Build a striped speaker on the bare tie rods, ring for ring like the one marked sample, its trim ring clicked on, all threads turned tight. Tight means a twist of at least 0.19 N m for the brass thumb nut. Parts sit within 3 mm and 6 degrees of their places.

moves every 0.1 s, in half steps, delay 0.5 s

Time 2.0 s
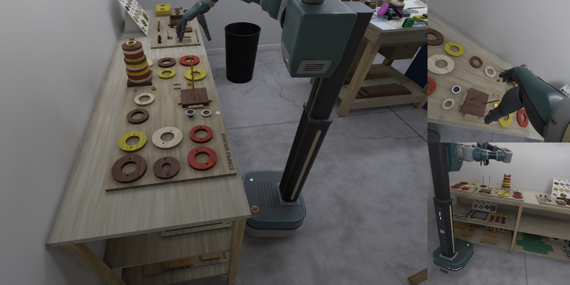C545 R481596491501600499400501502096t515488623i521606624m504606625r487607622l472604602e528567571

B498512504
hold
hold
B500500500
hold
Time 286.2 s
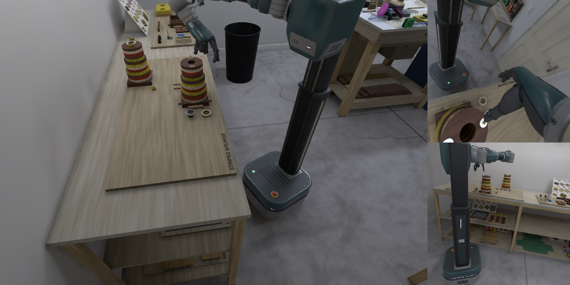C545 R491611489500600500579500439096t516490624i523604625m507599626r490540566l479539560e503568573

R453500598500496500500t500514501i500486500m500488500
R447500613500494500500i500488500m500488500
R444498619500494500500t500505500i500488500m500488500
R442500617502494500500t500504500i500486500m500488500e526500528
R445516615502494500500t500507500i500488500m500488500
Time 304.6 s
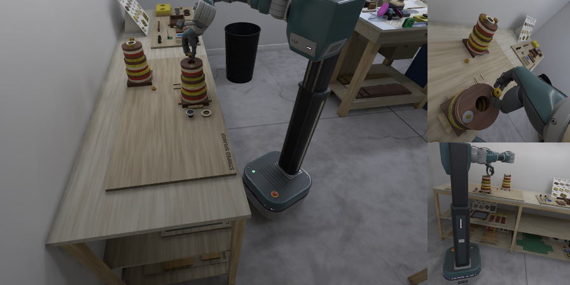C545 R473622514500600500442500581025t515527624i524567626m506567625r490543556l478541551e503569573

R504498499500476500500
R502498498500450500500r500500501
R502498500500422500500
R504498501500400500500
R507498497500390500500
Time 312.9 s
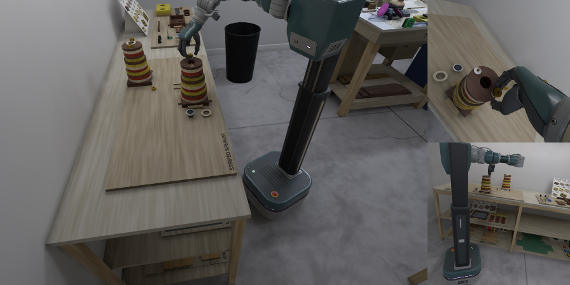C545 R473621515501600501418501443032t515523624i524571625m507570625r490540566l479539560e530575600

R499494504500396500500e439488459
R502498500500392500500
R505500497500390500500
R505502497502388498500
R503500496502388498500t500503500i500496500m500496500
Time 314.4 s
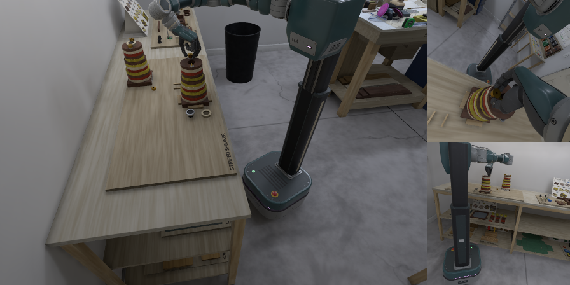C545 R472621514500600499600500499022t515527624i524564625m507564625r490540566l479539560e501574570

R506498503500592502500t505530488i497484494m500488495r500500497
R506498503500608500500t505526490i497485495m500489496l501500498
R506498503500612500500t506523492i497489497m500491497r500500497l500500498
R506498503500612502500t506518494i498491497m500493497l500500498
R506496503498614502500t506514496i499493498m500495498r500501497l500500498
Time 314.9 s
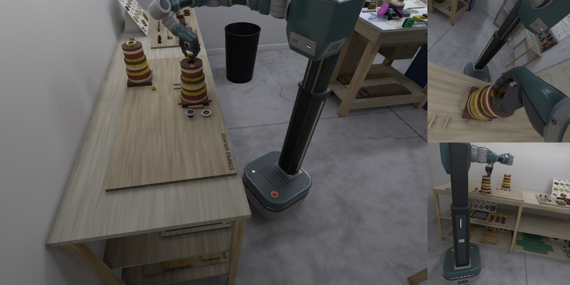C545 R472622514500600500598500483015t513531623i524562625m505560624r490540563l479539557e501574571

R506498501498612502500t505510498i499495499m500496499l500501498
R507500497498608500500t505507499i499496499m500496499l500501498e567500550
R509502495498602500500t504507499r499501499
R507502497498596502500t505507498l500501499
R506500499500592502500t504507498r499501499l500501499
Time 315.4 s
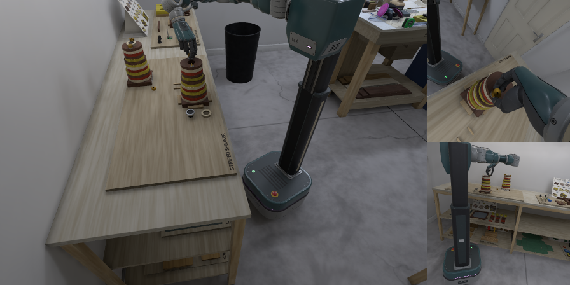C545 R472621515500600501542501409017t513530624i524562625m506562625r490540559l479540554e515575588

R506500499500590502500t504508498r500502499
R506500499500590502500t503509498i499495499m500495498
R507500497500592500500t503512497i499494498m500493497
R507502493498594500500i499493498
R507502491500598502500t502510497e439506461
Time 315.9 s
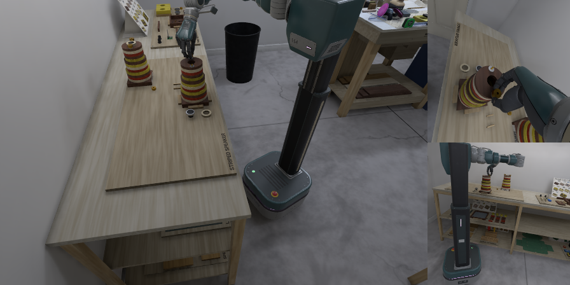C545 R472621515500600501453501412018t515529624i524562625m506562625r490541557l478541552e531574600

R507500493500604502500
R505500495500610500500
R505500497500612500500
R505500497502608500500
R505498497502592502500
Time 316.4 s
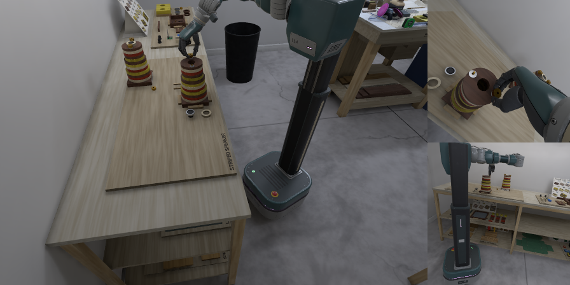C545 R473622515500600500403501474017t515530624i524562625m506562625r490543556l478542551e528574599

R505498497502570502500
R505498497500540500500t503512497e482440471
Ri498493498m499492497
R505498497500502500500
hold
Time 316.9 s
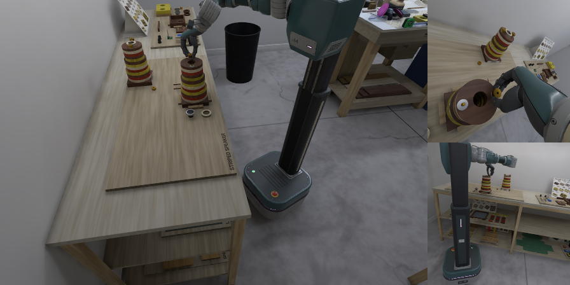C545 R473622515501600500424500565017t515530624i524562625m507563625r490543556l478542551e508578581

Rt501508498i499494498m500495498
Rt500503499i500498499m500498499
Rt500499500i500501500m500501500
Rt500499500i500501500m500501500
Rt500498500i500501500m500502500
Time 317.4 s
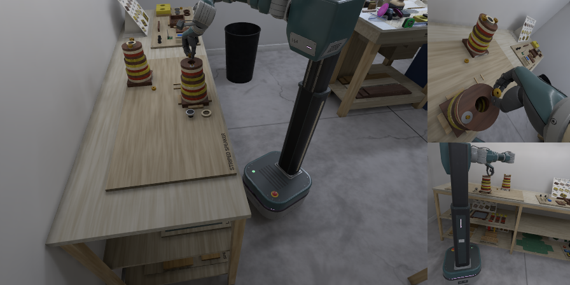C545 R473622515500600500442500581017t516531624i523563626m506562625r490543556l478542551e503570573

Rt500497500i500502500m500502500
Rt500494500i500506500m500505500r500499501l500499501
Ri500506500m501506500r500499502
Ri500504500r500498506l501498505
Ri500501500m501502500r500499504l501499504
Rr500497504l501498504
R502498500i500499500m500499500r500498503l500499504
R502498500500496500500r500499503l500500504
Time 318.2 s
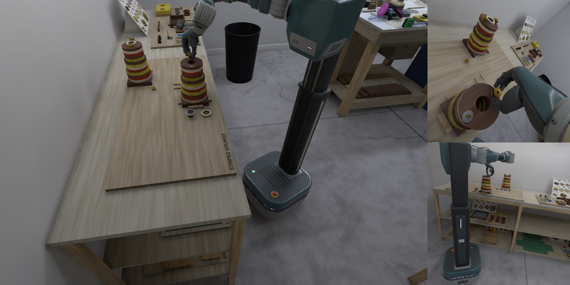C545 R473622514500600500441500581028t515526624i524569626m506568625r490542556l478541551e503569573

R504498501500476500500r500500502
R504498499500450500500
R504498501500422500500r500501501
R504498499500402500500r500501501
R507500497500390500500r500501501
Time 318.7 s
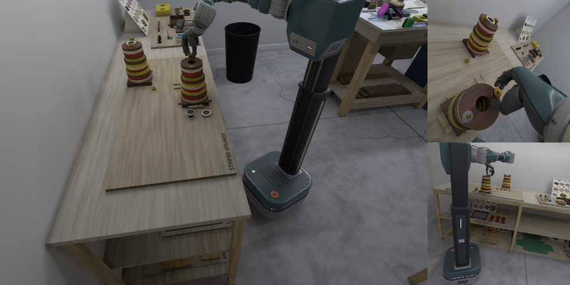C545 R473622514500600500441500581032t515523624i524571626m507571625r490539563l479538558e503569573

R505500495500388500500r500500501
R502498498500394500500
R501496504498400500500
R501498504498404500500
R502498502498408502500
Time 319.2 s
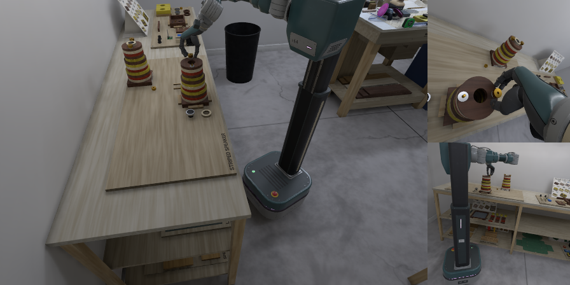C545 R473622514501600500405501531032t515523624i524570626m507570625r490540565l478539560e512571585

R502500498498412500500
R502500498498412500500
R501498496498410500500
R500496500498408500500
R500496502500402498500
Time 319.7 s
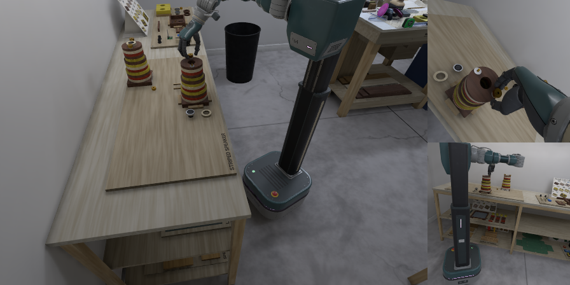C545 R473621515501600501418501443032t515523624i524570626m507570625r490540566l478539560e530575600

R499496504500396500500
R502498500500392500500
R505500497500390500500
R505500495502388498500
R503500496502388498500t500503501i500494500m500495500
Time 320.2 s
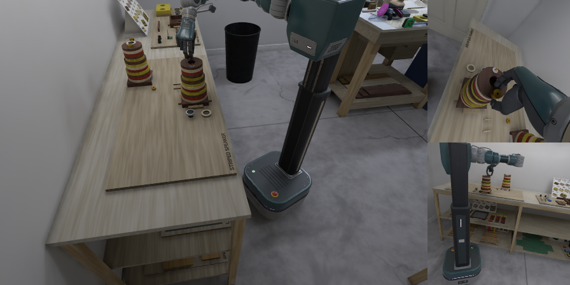C545 R473621515500600500486500401032t515523624i524570626m507570625r490540566l478539560e529574599

R502500498502388500500
R504500499504398501500t500504500i500494499m500495500
R504500499504418501500t499505500i500496500m500496500
R504500499504446501500t500504499i499497499m500499499
R502502500502476500500t501516495i499491497m499494497r500501498l501500498
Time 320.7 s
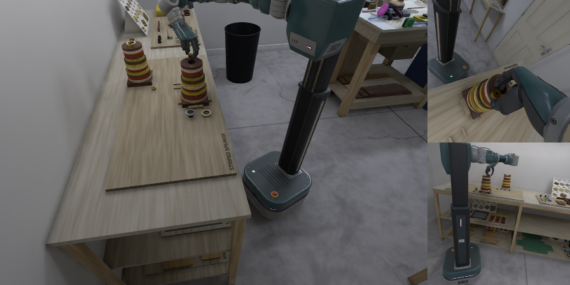C545 R472621515500600499575500433032t515523624i524570626m507570625r490540566l478539560e512574585

Rt503526490i498486495m499489495r500500497
Rt502527490i498485495m499489496l501500497
R504500501502512500500t503526490i497484495m500490496r500500497
R504500501502536500500t502522492i497485495m500492497r500500497l500500498
R504500501500566502500t502517494i498488496m500495498r500500497l500500498
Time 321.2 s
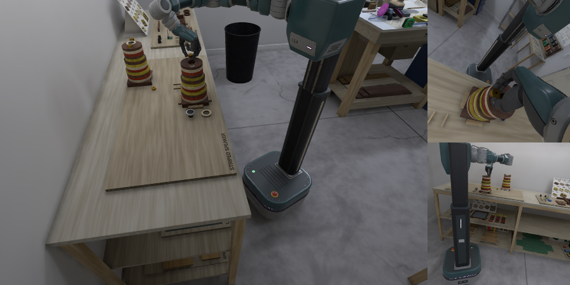C545 R473621514500600500600500499021t515528624i524564626m506564625r490540566l478539560e501575570

R504500503500590502500r500500497l500500498
R506500503500606502500l500501498
R504500503498612502500t505518495i498489497m500494498r500501497l500501498
R504498503498612502500
R504498503498612500500t506516495i498491497l500501498
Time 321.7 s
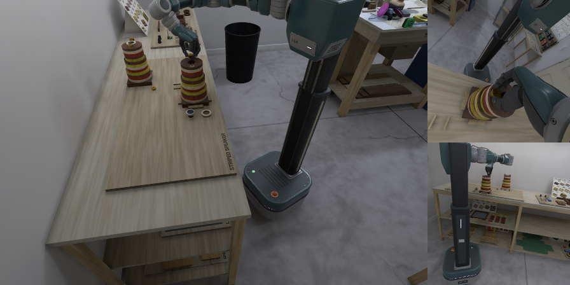C545 R472622514500600501598500482016t514531624i524563625m506561624r490540561l479539556e501575571

R506498501500610500500t506514496m500495498r499501499l500501498
R508502497500606502500t506512497i498492498
R509502495500602502500t505510498m500496499r499501499
R509502495498596502500t505511497r500501499
R508502497498590502500i498493498m500497499r500502499
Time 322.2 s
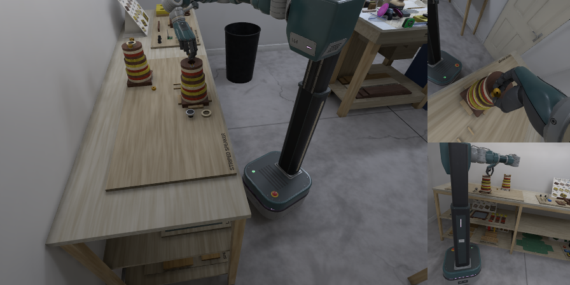C545 R472621515500600501542501409016t513531624i525562625m506562624r491541558l479541553e515575588

R508502497500588502500t506510497i498494498
R507502497500590500500t506509498
R507502495500590500500
R507502493500594502500t505512497i499491497m500495498
R508502489500598502500t504514496i499490497e437512460
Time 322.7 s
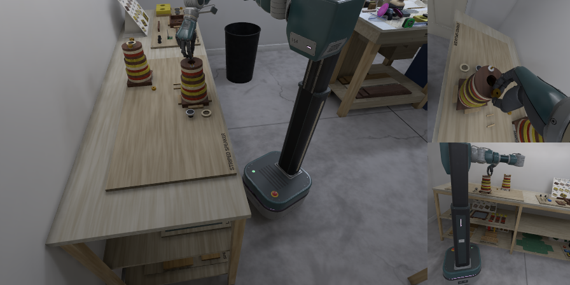C545 R472621515500600501453501412017t513530624i524562626m506562624r490542556l478541551e531573600

R507502491500602500500
R505502495500608500500t505514496
R505500497502612500500m500494498
R505500495502608500500
R503500494502590500500e439478430
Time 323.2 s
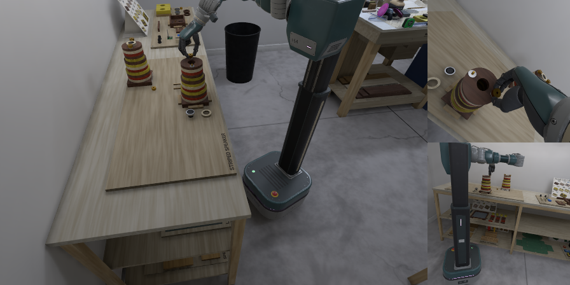C545 R473622515500600500403500475017t515530624i524563625m506562624r490543556l478541551e529573599

R503500496502568500500
R503498496502542500500t505512497e480436469
hold
hold
hold
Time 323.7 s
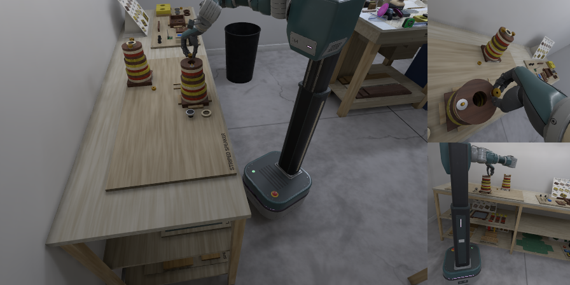C545 R473622515500600499424501565017t515531624i524563626m506562624r490543556l478541551e508579581

Rt503509498i498493498m500497499
Rt501503499i499498499m500499499
Rt500499500i500501500m500501500
Rt500499500m500501500
Rt500498500i500501500m500502500
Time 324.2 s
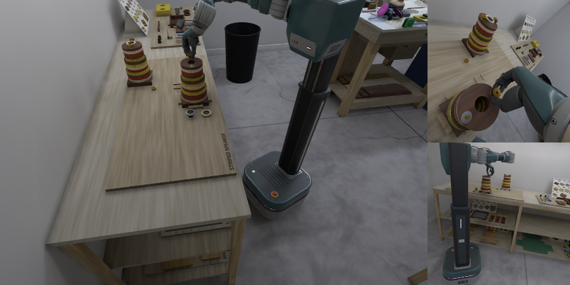C545 R473622515500600500442500581017t516531624i524563626m505562624r490543556l478541551e503569574

Rt500498500i500502500m500502500
R504498499t500495500i500507500m500505500r500499501l500499501
Ri500506500m501507501r500499502l501498503
Ri500503500r500498506l501498505
Rm501502501r500499504l500500504
Rt500499500r500499507l500500503
Rr500499505
R502498498500496500500r500499503l500500502
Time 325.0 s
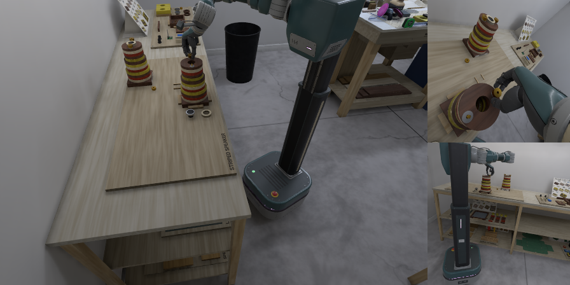C545 R473622514501600500442500581024t515527624i524567626m505566624r490543556l478541551e503569573

R502498498500476500500r500500502
R504498499500450500500l500500502
R506498501500422500500
R504498501500400500500
R504500499500390500500
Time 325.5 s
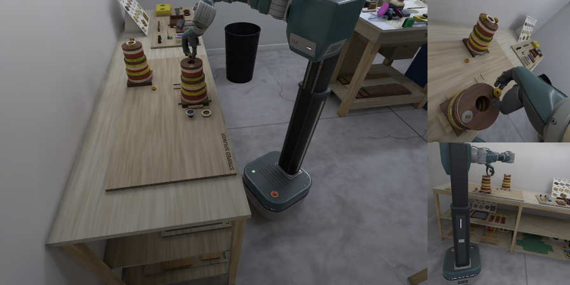C545 R473622514501600500442500581032t515524624i524570626m507571625r490540564l478540557e503569573

R505500495500390500500
R504498499500394502500
R502496502498400502500
R501498504498404500500
R500498502498408500500l501499501
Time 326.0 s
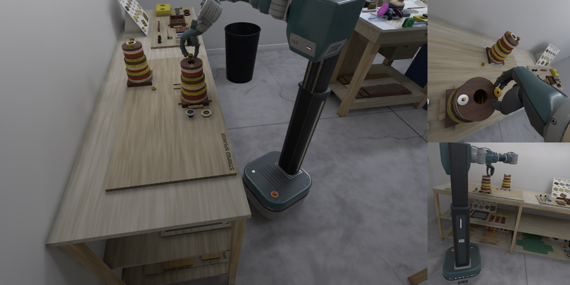C545 R473622514501600500409501540032t515524624i524570626m507570625r490540566l478540559e512571585

R500500498498410500500
R500500498498412500500
R503498496498412500500
R502496498500408500500
R500496502500402500500
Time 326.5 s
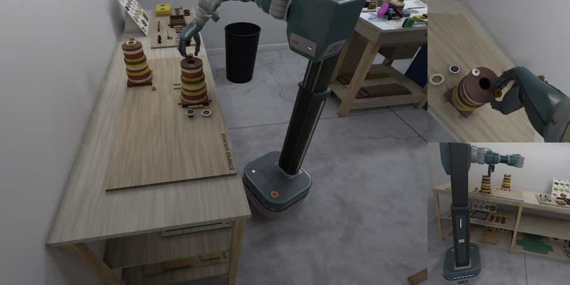C545 R473622515501600501414501450032t515524624i524570626m507570625r490540566l478540559e530575600

R499496504500396498500e441486459
R502498500500392498500
R503500496500388500500
R503502496502388500500
R505500497502388500500t500504501i499494500m500495500
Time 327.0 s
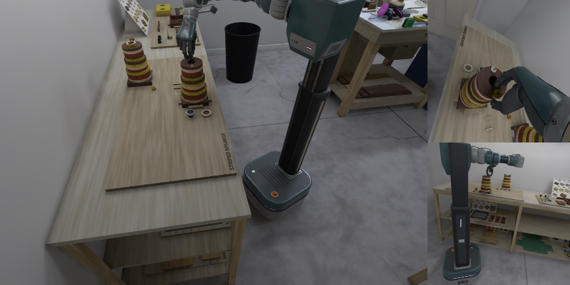C545 R473621515500600501477501403032t515524624i524570626m507570625r490540566l479539560e529575599

R504498499502388498500
R504500499504400499500t500505500i500493500m500494500
R502500498504418501500t500502499i500498499m500499499
R504502501502446500500t501510497i500495498m500496498r500500499l500500499
R504502501502474500500t501519495i499491497m499492497r500500497l500500497
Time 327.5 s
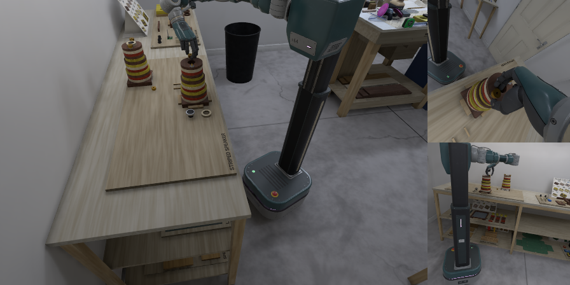C545 R472621515499600500568500426032t515524624i524570626m507570625r490540566l479539560e511573585

Rt503527490i498486495m499488495l501500497
Rt504534485i497482494m499486494r500500497
R504500501502514500500t504531487i497483494m500488495r500500497l501501497
R504500501502538500500t504528489m500490496
R506500501500566500500t504525490i497486495m500491496r500500497
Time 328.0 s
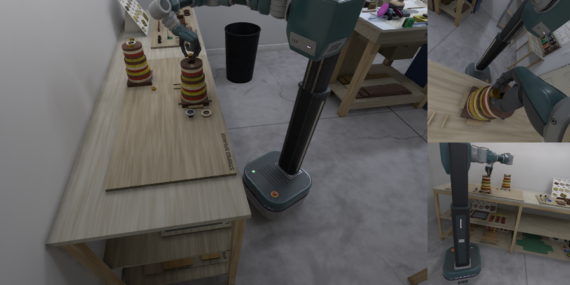C545 R473622514500600499600500497021t515529624i524564625m507564625r490540566l479539560e501574570

R506500503500592502500t504520493i498489496m499493497r500500497l500500498
R506500503500606502500t505516495i498491497m500495498l500500498
R506500503498612502500t505513496i499493498m500497499r500501497l500500498
R504498503498612502500t506512497l500501498
R504498503500614500500t506511497m500497499
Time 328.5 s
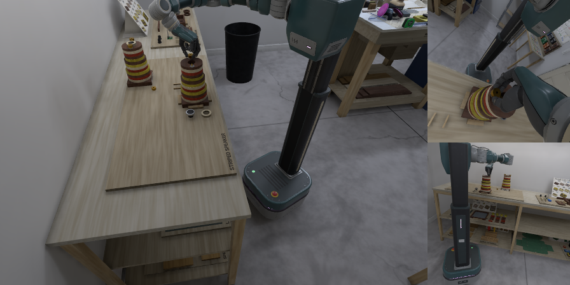C545 R472622514500600500599500488016t513532624i524563625m506561624r490540562l479540555e501574571

R506498501500612500500t506512497r499501499
R508500497498606502500t505514496i498491498m500495498r499501499l500501499
R509502495498602502500t505516496m500494498
R509502495498596502500t505516495i498490497r500501499
R508502497500592502500t506515496i499491497
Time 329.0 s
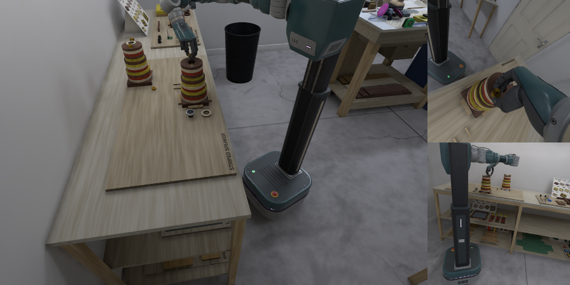C545 R472622515499600501551501414017t513531624i524563625m506562624r490541558l479540552e515575588

R507502497500590502500t506514496m500495498r500501499
R507500497498590502500t506513496
R507500495498590502500t506512497i499492498m500496499
R507502491500594500500
R508502489500598500500
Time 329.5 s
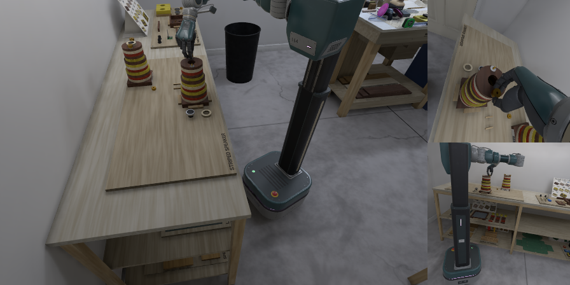C545 R472622515500600501460501408017t513531624i523563626m506562624r490542556l478541551e531573600

R505502491500604502500
R505502495500608502500m500495498
R505500495500610500500t506511497
R503500494500608500500t506510497m500496498e421488418
R503500494502592500500
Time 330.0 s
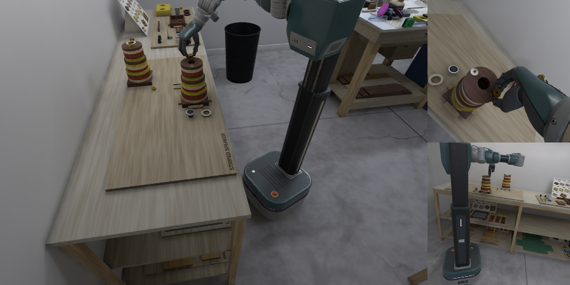C545 R473622515501600501406501466017t514531624i524564626m506562625r490543556l478541551e528573599

R503498496502570500500
R503500496502540500500t507512497i498491497m500495498e482458471
Rt507513497i498490497m500494498
Rt507514496
Ri498489497m499494498
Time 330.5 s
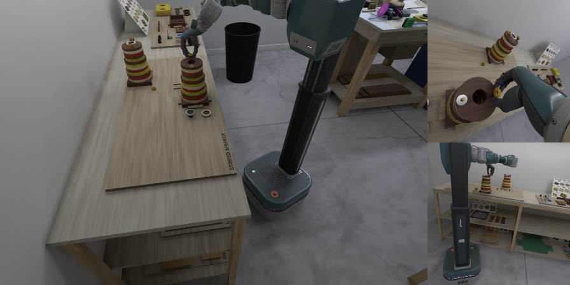C545 R473622515501600499418501558017t514531624i524564626m506563624r490543556l478541551e508576581

Rt505511497i498492498m499496498
Rt502504499i499497499m500499499
Rt500499500i500501500m501501500
Rt500498500i500501500m501502500
Rt500498500i500502500m500502500
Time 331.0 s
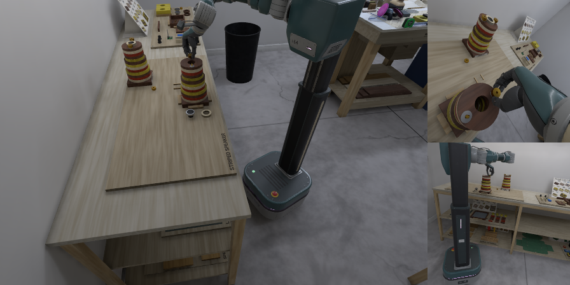C545 R473622515500600500441500581017t515531624i524564626m506562624r490543556l478541551e503569573

Rt501498500i500502500m500502500
Rt501495500i500506499m500505500r500499501l500499501
Ri500505499m500506500r500499502l501497503
Rt500496500i500503500m500506501r500498506l500499504
Rm500502501r500499504l500499504
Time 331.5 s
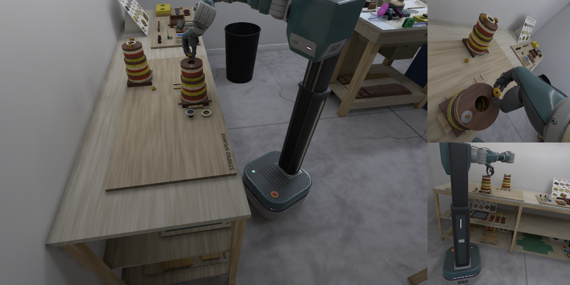C545 R473622515501600500441500581021t514529624i524565626m506564624r490543556l478541551e503569573

Rl500500506
Rr500500502
R504498499500496500500m500499500
R504498499500476500500r500500502
R502498498500452500500r500500502l501500501
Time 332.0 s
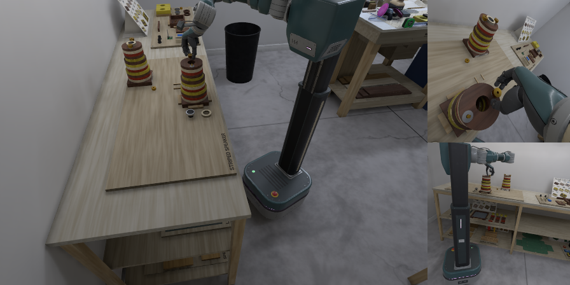C545 R473622514500600500441500581032t515524624i524571625m506571625r490541560l478540554e503569573

R504498501500424500500r500500502
R504498501500402500500r500500502
R504498499500392500500r500500502
R505500497500390500500
R504498499500394500500
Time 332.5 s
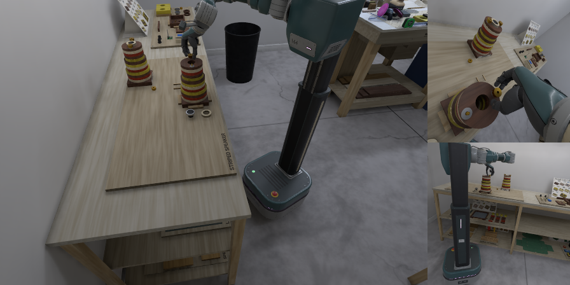C545 R473622514501600500432500574032t515523624i524571626m506570625r490541563l478539559e504570575

R501498504498398500500
R499498504498402500500
R500498500498408502500
R502498498498412500500
R502498498498412500500
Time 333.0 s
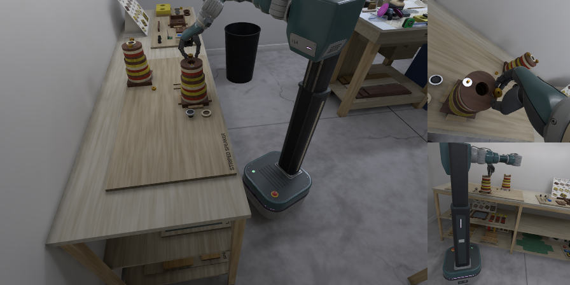C545 R473622514501600501400501493032t515523624i524571626m506570625r490541566l479539560e520574593

R502498498498412500500
R500498500498408500500
R500494502500404498500
R500494502500398500500e441486459
R502498498500392500500
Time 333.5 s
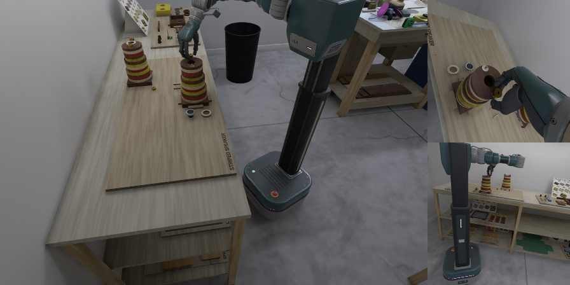C545 R473622515500600501440501420032t515523624i524571626m506570625r490541566l479539560e532576601

R503502496500390500500
R505502497502390498500i499498500
R504500499502390498500t500505500i499494500m500495500
R503498496502390500500t500509500
R502500498502402500500t500504500i500494500m500495500
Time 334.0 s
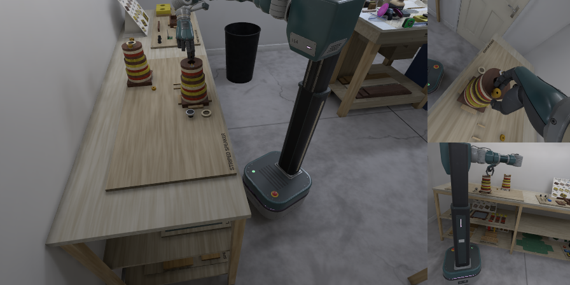C545 R472621515500600500522500402032t515523624i524571626m506570625r490541566l479539560e523574595

R504500499502422500500t500504500i500495500m500495500
R504502501504450501500t500500499i500498500m500499500
R504502501504478501500t501516495i499492497m500494497r500500499l500500499
R504502501502494500500t503530488i498486494m499488494r500500497l500500497
Rt504537483i497482492m499485492l501500497
